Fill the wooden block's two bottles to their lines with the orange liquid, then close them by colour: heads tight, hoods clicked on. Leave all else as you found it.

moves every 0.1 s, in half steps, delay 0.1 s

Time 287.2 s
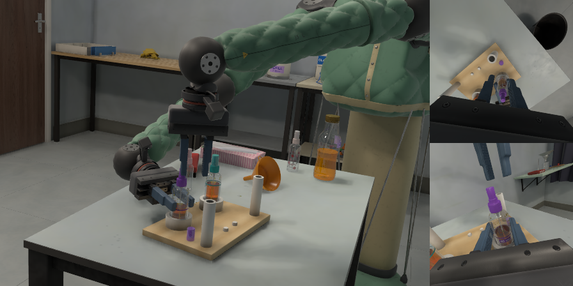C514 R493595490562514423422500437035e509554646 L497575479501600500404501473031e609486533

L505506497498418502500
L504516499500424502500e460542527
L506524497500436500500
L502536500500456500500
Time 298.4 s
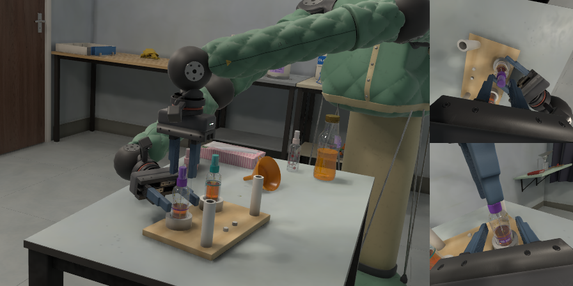C514 R493595490562514423422501438060e509555647 L491579494500600500411500545033e608487534

R494492515 L504484503
R482488526 L502470502
R468476542 L502446502
R460462553 L501428504e482486516
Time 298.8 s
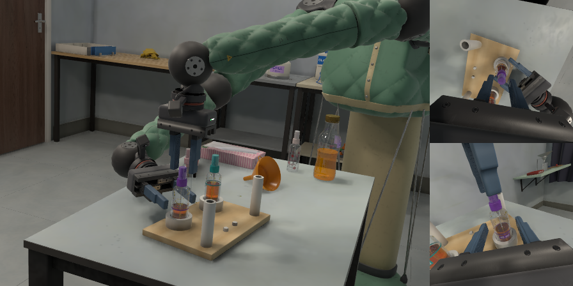C514 R489593495562514423422501438060e505556652 L491574494500600500411500545033e609485534

R458448557 L502418502e479478517
R465438550 L501420504e479484517
R475446535 L504438501e479496517
R483462520 L504458499
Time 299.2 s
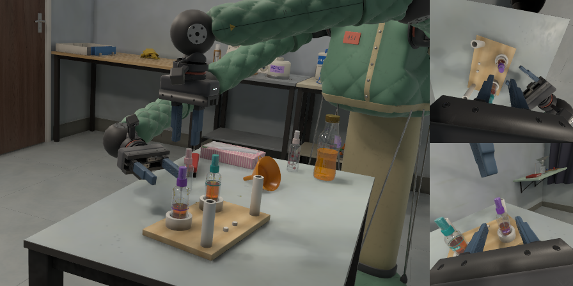C514 R482582504562514422422500438060e496554664 L491559494500600500411500545033e611475533

R495480507 L502480498
hold
hold
L504496503
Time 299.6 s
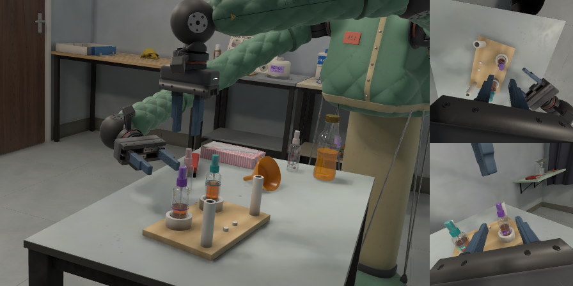C514 R481581505562514423422501438060e495554665 L491557494501600500411500545033e610474534

hold
hold
R504496501 L506496501
R506496501
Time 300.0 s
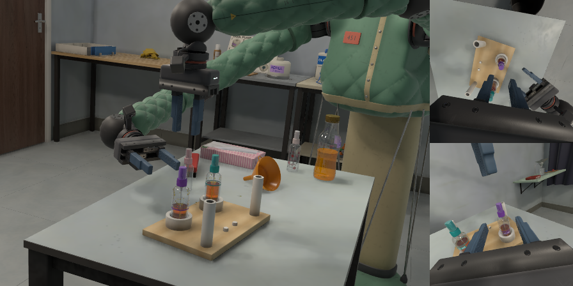C514 R481580505562514423422500438060e495554665 L491557494500600500411500545033e611474534

hold
hold
hold
hold
